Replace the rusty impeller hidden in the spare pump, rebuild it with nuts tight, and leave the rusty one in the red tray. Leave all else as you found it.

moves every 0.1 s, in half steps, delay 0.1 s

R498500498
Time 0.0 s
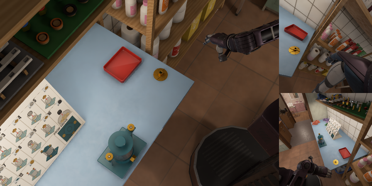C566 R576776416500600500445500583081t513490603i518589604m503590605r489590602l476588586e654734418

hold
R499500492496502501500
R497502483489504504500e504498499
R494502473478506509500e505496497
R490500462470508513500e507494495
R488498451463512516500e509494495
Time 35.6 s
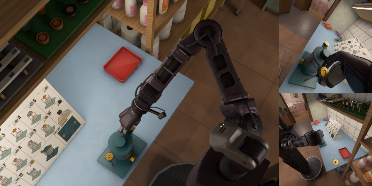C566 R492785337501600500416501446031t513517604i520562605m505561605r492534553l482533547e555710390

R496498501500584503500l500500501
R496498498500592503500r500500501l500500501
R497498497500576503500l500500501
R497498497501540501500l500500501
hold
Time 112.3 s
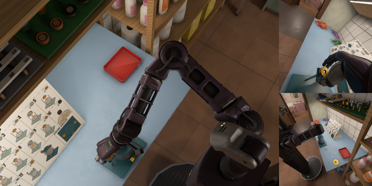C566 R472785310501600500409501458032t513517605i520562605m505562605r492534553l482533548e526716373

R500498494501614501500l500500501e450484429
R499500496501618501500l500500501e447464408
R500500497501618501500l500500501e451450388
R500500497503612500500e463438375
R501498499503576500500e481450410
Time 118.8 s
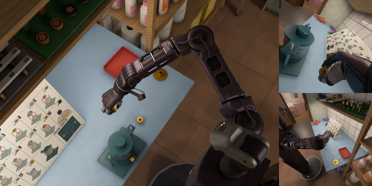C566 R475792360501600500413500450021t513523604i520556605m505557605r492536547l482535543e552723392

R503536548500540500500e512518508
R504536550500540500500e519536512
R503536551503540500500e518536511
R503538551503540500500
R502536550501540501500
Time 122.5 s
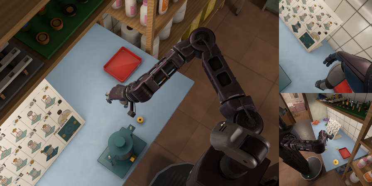C566 R479788362500600500408500540051t513508605i520571605m505571606r492534555l482533548e553727394

R508448396e440410449
R509460390e434400430
R509476390e432408416
R510488394e434422406
R507504418500502500500e447458429
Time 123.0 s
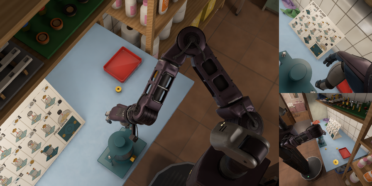C566 R481776336500600500408500540051t513508605i520571605m505571606r492534556l482533550e537706379

R506514444e461490457
R501512472e478506482
Re492502494
hold
hold
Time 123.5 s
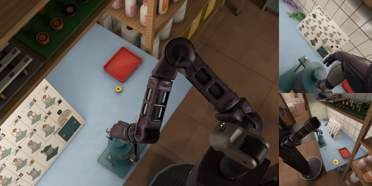C566 R482778324500600500409500541051t513508605i520571605m505571606r492534556l482533550e528701368

hold
R500510500
R499522501
R499526501
R499524499
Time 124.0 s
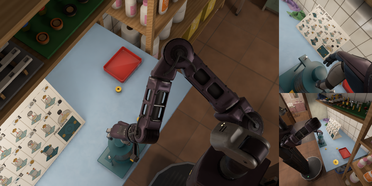C566 R482781324500600500409500541051t513508605i520571605m505571606r492534556l482533550e528702368

R500522497
R500520497
R501514499
hold
R500500497
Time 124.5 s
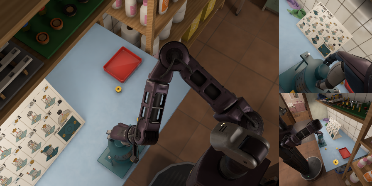C566 R482785324500600500409500541051t513508605i520571605m505571606r492534556l482533550e526707369

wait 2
Rt500505500i500495500m500495500
hold
Ri500495500m500495500
Rt500504500i500495500m500494500
Rt500504500i500494500m500494500
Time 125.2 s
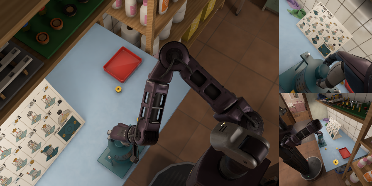C566 R482785324500600500409500541042t513512605i520566605m505566606r492534556l482533550e525707369

Rt500499500i500494500m500494500
Rt500500499i500499500m500499500
Rt500512498i499495499m500495498r500500499l500500499
Rt502525494i499490497m500491496r500500497l500500498
Rt502532491i498485496m500486495
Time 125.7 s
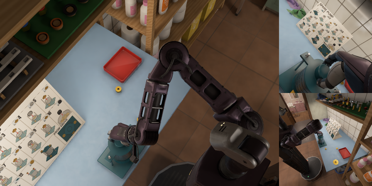C566 R481785324500600500409500541036t513513604i520562606m505561605r492534555l482533550e525707369

Rl500500498
Ri498484496m499485495r500500498l501500498
Rt503530491r500500498
Rr500500498l500500498
hold
Rm500486495r500500498l500500498
R500498497
R500486497
R500472497r500501498l500501499
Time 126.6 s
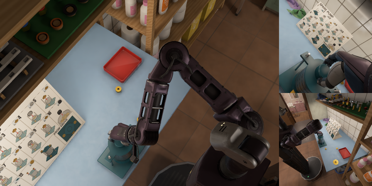C566 R482785324500600500409500541034t513514604i520561605m505560605r492533550l482533545e525707369

R501460499
R501454501e523462501
R506452522
R510452547r499501499l500501499
R516468577
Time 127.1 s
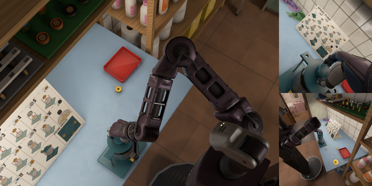C566 R482777326500600500409500541034t513514604i520561605m505560605r492534548l482534544e530700370

R520488600
R523504609e586516565
R521514605e582520555
R518536592e565536549
R517558579
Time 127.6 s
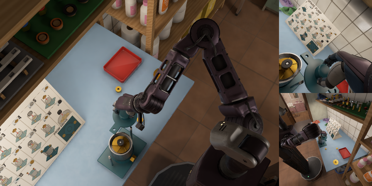C566 R487775351500600500409500541034t513514604i520561605m505560605r491535547l482535543e551702385

R515578567e537580542
R511588557e531590537
R511596552e527596530
R512594549e529584523
R510590547
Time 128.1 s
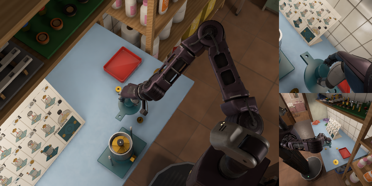C566 R490796369500600500409500541034t513514604i520561605m505560605r491535547l482535543e561721395

R509586543e523570511
R507572529
R505558514
R501538504
R499522499
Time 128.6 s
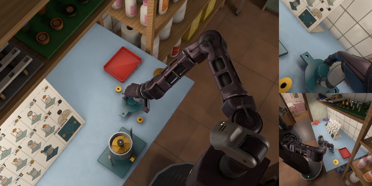C566 R493817379500600500409500541034t513514604i520561605m505560605r491535547l482535543e565738397

R499508496
R500500497500500500500
hold
hold
R500500497t501523494i499488497m500490496r500501500
R500500497500498500500t500508499i499496499m500496499
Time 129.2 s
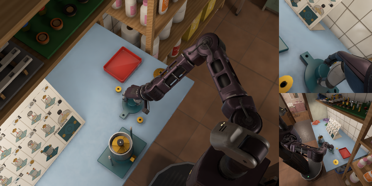C566 R492821379500600500409500541034t513514604i520561605m505560605r491535547l482535543e564741397

R500498497t500499500i500501500m500501500r500499500
R500494497500500500500t500497500i500503500m500503500r500499500
R502476496t500495500i500505500m500505500
R500452492500502500500i500507500m500507500r500500503l500499503
R496428477500506500500t500498500i500504500m500505500r500499503
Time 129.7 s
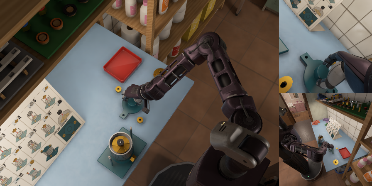C566 R492818378500600500409500541043t513510604i520566605m505565605r491535547l482535543e565740397

R492414459500512500500t500501500r500499506l500498505
R489412440501518499500l500500503e465448491
R487412428501520499500i500499500
R484414423500522500500r500500502l501500501
R484416420499524499500l500500501e430424464
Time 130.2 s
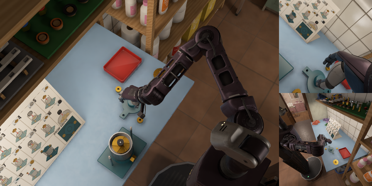C566 R490796366500600500415500552046t513510604i520568605m505569605r492534554l481534548e559729396

R486420419499524499500r500500502l500500501e418396442
R485424414501524499500l500500501e416384422
R482442403501528499500e410392400
R481462396501530499500l501499501e409404378
R480482394500532500500e415434372
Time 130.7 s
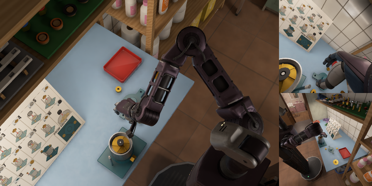C566 R486778344500600500429500570046t513510604i520568605m505569605r492533556l482534549e539705380

R481496398500530500500e424472388
R487508423500522500500e442504423
R491516449500514500500
R496514477500508500500
hold
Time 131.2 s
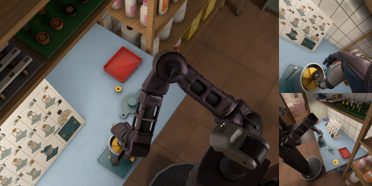C566 R482779324500600501445500583046t513510604i520568605m505569605r492533556l482533550e521698355

hold
R501500499
hold
hold
R501510499t500505500i500495500m501495500
R501520499
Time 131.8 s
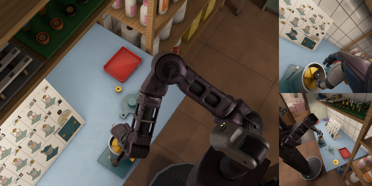C566 R482780324500600501445500584046t513510604i520568605m505569605r492533556l482533550e520699354

R501524499t500505500i500495500m500495500
R501524499t500503500m500498500
R501522499t501513498i499494499m500494499r500501498l500500499
R501520499t500504499i499497499m500497499r500500499l500500499
R501512499t500499500i500501500m500500501l500500501
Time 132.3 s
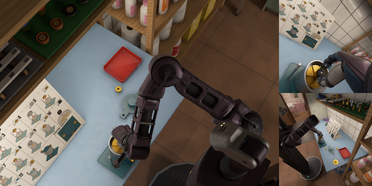C566 R482785324500600501445500584031t513518604i520561605m505562605r492534555l482533550e518703354

Rt499495501m500502501r500500501l500500501
hold
hold
Rt500506500i500496500m500494500
hold
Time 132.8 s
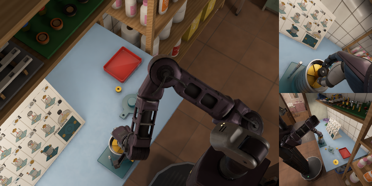C566 R482787324500600500445500584033t512516605i520562605m505562606r492534556l482533550e517704354

Rt500506500i500495500m500494500
Rt500501500i500495500m500494500
Ri500495500m500494500
Ri500495500m500494499
Rt500505499i500499500m500498499
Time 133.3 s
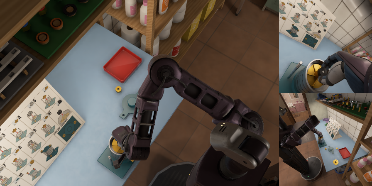C566 R482787324500600501445500584022t512520605i520555605m505553606r492534556l482533550e517704354

R500500497t501513497i499497499m500496498r500500498l500500498
Rt502520494i499494497m499493496
Rt502520494i499492497m499491496r500500497l501500498
R499500499500492500500l501501498e504506513
R499500499500454500500m500490496r500500498e519484521
R500500500497412500500r500500498l500500498e540472542
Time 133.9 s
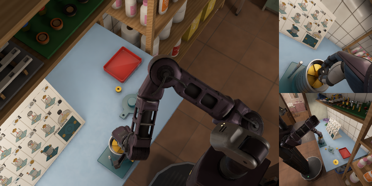C566 R482787324500600501444500583018t512522604i520554605m505552605r492534553l482533548e517704355

R501500499499388499500m500491496r500500498l500500498e555494579
R501500499499382499500
R500500497500380500500i498492498r500500498l500500498
R502500496499380501500e555486550
R502500496499382501500
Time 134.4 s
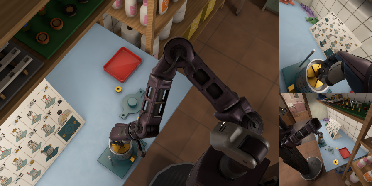C566 R482787324501600500400501506018t514522604i520554605m505552605r492534550l482534545e530703371

R502500496500386500500t499518494i499491497r500501498l500501499
R500500497500404500500
R500498497499422501500e479468446
R501498499499432499500e481498476
R503498500500422497500e479520495
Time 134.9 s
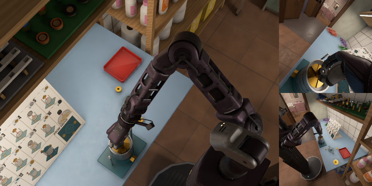C566 R482787324499600500434499425018t513522604i520554605m505552605r492535548l482534544e532692364

R503500497501402499500e474542507
R503500497500390500500e471564518
R504498499500386500500e465582518
R503500500500408500500t500518495r500501499l500501499e470572511
R503500503503454500500
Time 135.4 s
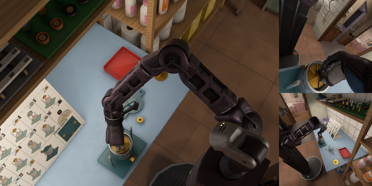C566 R482787324500600499515499401018t512523604i520554605m505553605r492535548l482534543e525704366

R503500503503486500500
hold
R501500501500500500500
Rt501512497i499493499m500491497
R503500500500502500500t500504499i500497499m500497499e504504507
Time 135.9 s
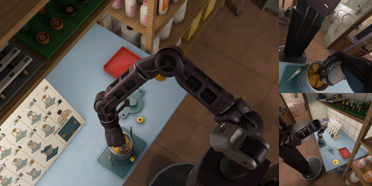C566 R482787324500600500535500406018t512524604i520555605m505554606r492535547l482535543e523709366

R504500499500512500500t500499500i500501500m500501500e510508518
R503500500500550500500t500497500i500503500m500503500e531496534
R501500499500592500500t500495500i500505500m500505500
R503498497500614500500
R503498497500620500500i500501500
